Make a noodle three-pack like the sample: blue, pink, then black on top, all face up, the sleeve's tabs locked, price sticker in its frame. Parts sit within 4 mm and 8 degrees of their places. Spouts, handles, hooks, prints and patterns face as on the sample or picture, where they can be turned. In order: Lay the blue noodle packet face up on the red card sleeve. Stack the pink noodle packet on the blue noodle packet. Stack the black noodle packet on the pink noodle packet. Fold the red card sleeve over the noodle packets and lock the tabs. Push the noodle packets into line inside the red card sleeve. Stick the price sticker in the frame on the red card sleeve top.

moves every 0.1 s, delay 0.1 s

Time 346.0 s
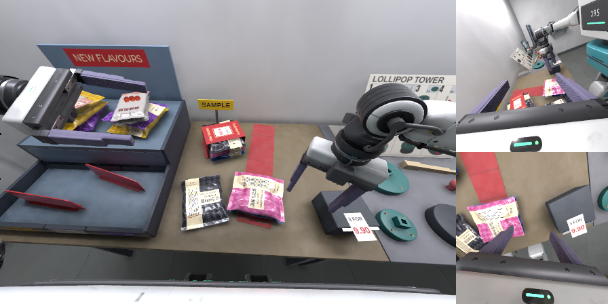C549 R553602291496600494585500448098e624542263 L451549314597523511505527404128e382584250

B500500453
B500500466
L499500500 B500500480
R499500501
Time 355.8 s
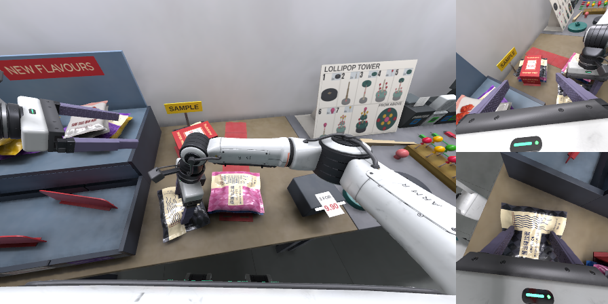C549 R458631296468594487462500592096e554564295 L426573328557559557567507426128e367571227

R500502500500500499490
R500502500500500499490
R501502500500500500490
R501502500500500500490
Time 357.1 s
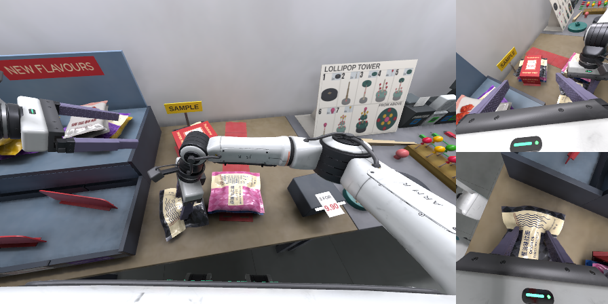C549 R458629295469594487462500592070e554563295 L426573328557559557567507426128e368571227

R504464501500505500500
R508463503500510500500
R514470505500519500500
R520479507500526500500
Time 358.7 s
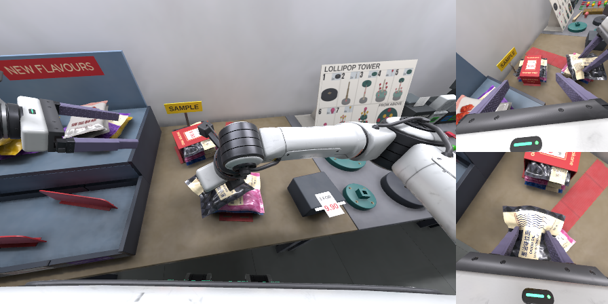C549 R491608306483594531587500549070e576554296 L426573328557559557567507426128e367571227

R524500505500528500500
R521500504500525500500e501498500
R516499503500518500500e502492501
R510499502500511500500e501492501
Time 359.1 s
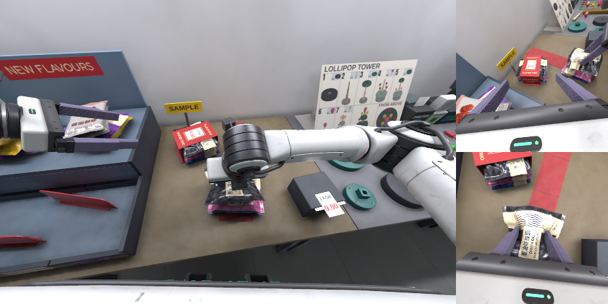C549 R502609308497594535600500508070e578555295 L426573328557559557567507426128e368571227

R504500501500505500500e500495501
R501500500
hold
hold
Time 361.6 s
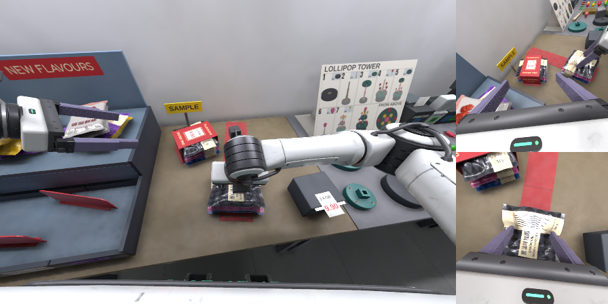C549 R504616309500594534600500500098e579556295 L426573328557559557567507426128e367571227

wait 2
R500495499
R500488498499500500500
R501478495497500500500
R503472490494501499493e500478504
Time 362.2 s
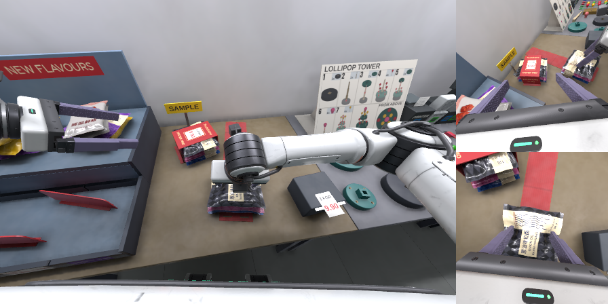C549 R505613309501594534600500500098e579555295 L426573328557559557567507426128e367571227

R510485478485504497500e502472504
R514502467476507496487e504487501
R514510462472509497500
R511509460471509498494e508512496
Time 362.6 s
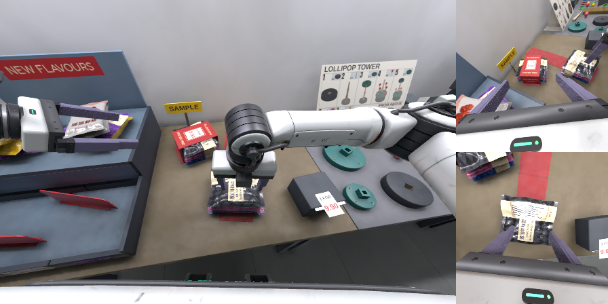C549 R508607300505599512600495494085e580547296 L426573328557559557567507426128e368571227

R507504461471509500500e507510496
R502499463472510501494
R498493466472511503500
R494489469472512504495
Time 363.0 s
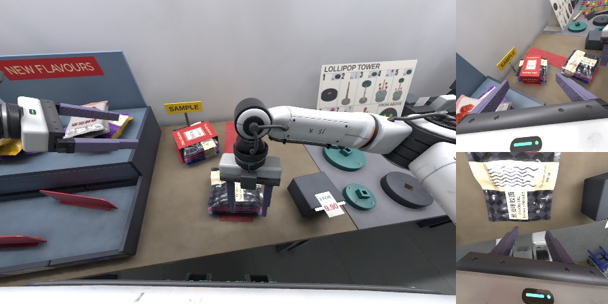C549 R512609283505595469598490483073e583552294 L426573328557559557567507426128e368571227

R490485474473513504500
R487481479474514505494
R484477486475515507500
R482475493476516507494
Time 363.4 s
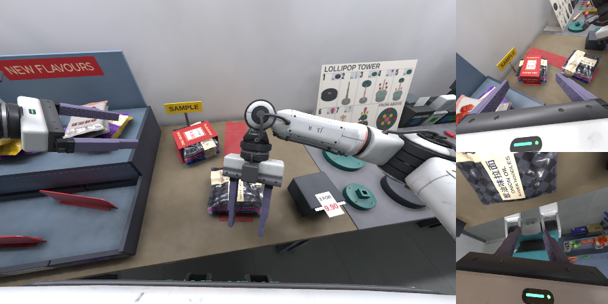C549 R508603271489574434594486469062e586560291 L426573328557559557567507426128e368571227

R481474501477517508500
R479473508477518509494
R480473516478519509500
R481473523479519509494 L501501500
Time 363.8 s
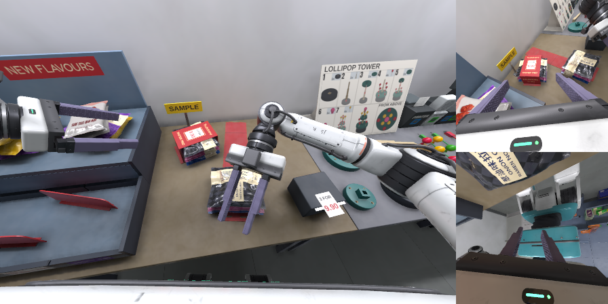C549 R499591271462543418585482451050e589567287 L426573328557559557567507426128e368571227

R483474531481520510500 L505502501498499501500
R486475538482521511496 L510505503496498501500
R490477544482522510500 L518509505493496501500
R494481547483521510500 L525512506490495502500e495478524
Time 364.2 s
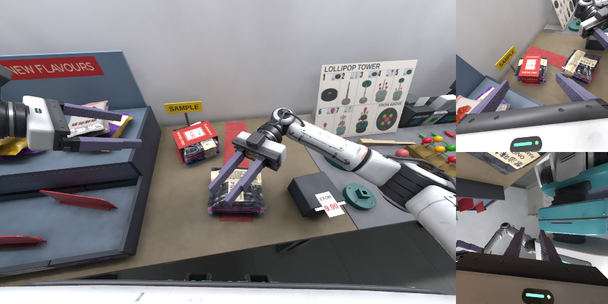C549 R492579284434511426571476433040e591573283 L429574328555561556568505427128e366568229

R499485546486519509500 L527514507489494502500e505497535
R502489543489517508500 L528515508489493502500e518519543
R504490542490516507500 L531515508489493502500e527524549
R509491548489518508500 L537517509486492503500e533518555
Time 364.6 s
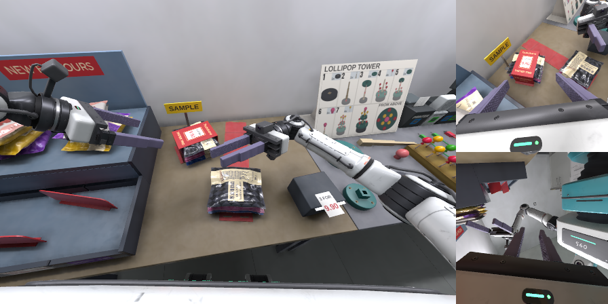C549 R490572302417489446555469422040e593578279 L439579331550570551574497432128e369566243

R514492555489521509500 L543521510484490504497e541513560
R520494558489521509500 L546521511484489506500
R525497557489521509500 L546521510484489506500
R529499555491520508500 L546521510485488506500
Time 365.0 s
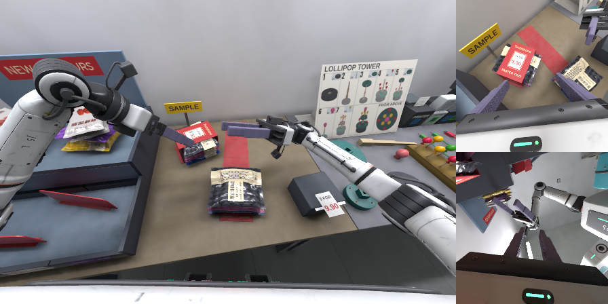C549 R496569328407470479533460414040e593582276 L458589336537585538584487447128e386573269

R532501553492520508500 L546521510485487507500e554493540
R535503550492519508500 L546521510486487507500e552484536
R537505547492519508500 L546521510487487508500e550478531
R534505541493517507500 L546520511488486508500e556478526
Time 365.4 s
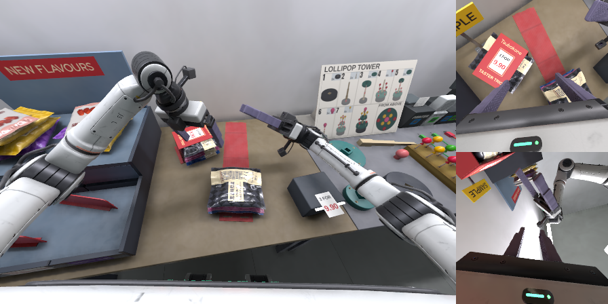C549 R511569352410457511512451414040e593585273 L479599341521595522594486468125e410569288

R530504533495513505500 L545520511488486508500
R521503522497509503500 L541523509489488507500
R512501513498506502500 L537526508491489506500
R506501507499503502500 L527530506494492505500
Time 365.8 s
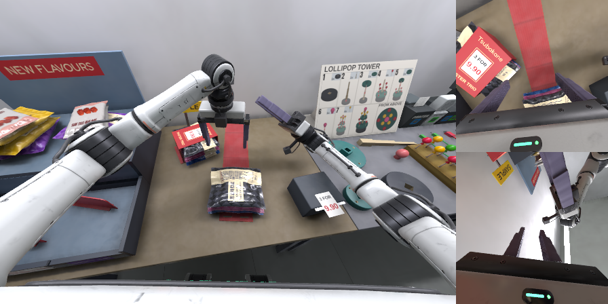C549 R523571366418452532499445417040e592587272 L498608345505600506599496490125e437560297

L515533503497496502500
L506528502
L502518501
L501509500
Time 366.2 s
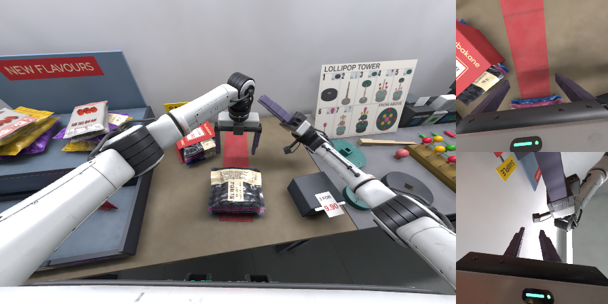C549 R525571368420451535498444417040e591587272 L505619347499600499600501498125e452560296

L500504500
hold
hold
L501505500
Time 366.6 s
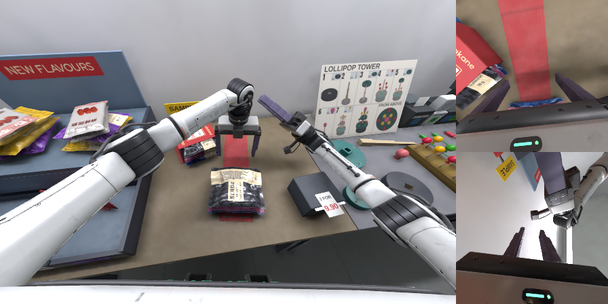C549 R525571368420451535498444417040e591587272 L506623347500600500600500497125e451561295

L501511500
L500517500
L500520500
L501517500
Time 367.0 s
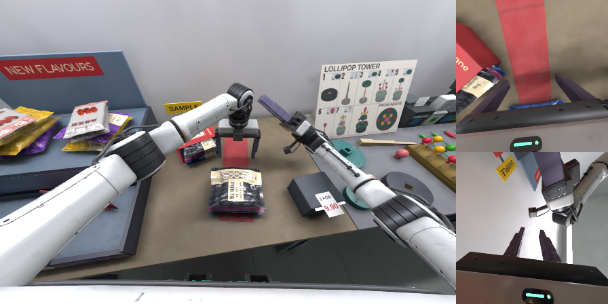C549 R525571368420451535498444417040e591587272 L506627347500600500600500498125e452563295

L500512500
L500506500
hold
L500501500500500500496
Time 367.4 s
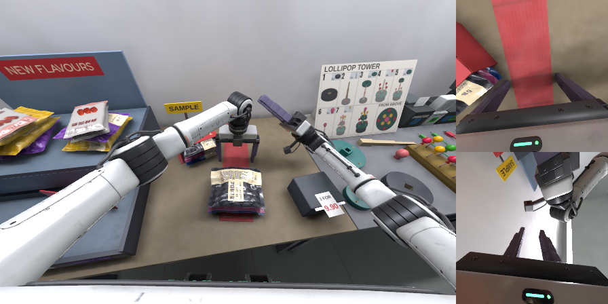C549 R525571368420451535498444417040e591587272 L506633347500600500600500497125e453565294

hold
hold
L500501500500500500496
hold
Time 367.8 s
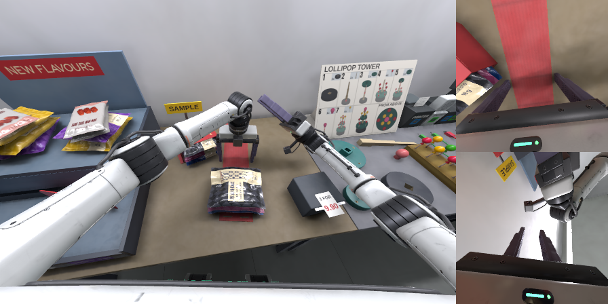C549 R525571368420451535498444417040e591587272 L506633347500600500600500497117e453565294

L500501500500500500496
hold
L500501500500500500496
hold
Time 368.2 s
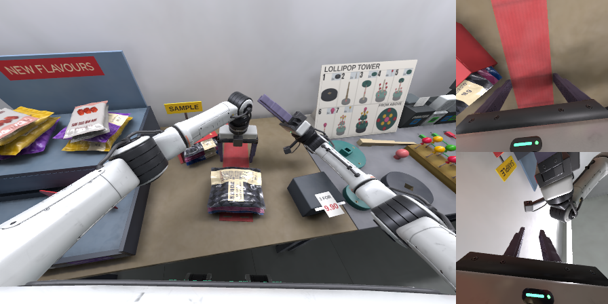C549 R525571368420451535498444417040e591587273 L506633347500600500600500497109e453565294

L500501500500500500496
hold
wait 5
L500499500503500500500
L500497500507499500500
